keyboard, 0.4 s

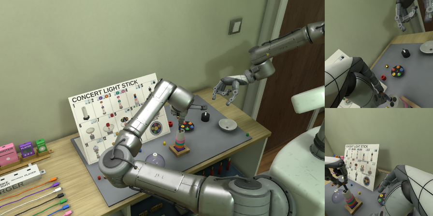R 286 770 1125, -43 71 -56, -80 0 60, 33, tips 13 17 134, 17 85 135, 7 47 80, -11 43 71. L 97 809 1012, 0 100 6, 5 6 -100, 0, tips 17 -39 134, 18 -60 136, 7 -48 68, -11 -46 60. Base. Camera 986, 2 59 81, 100 -3 0

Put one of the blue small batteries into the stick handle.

R> x1 L> f4
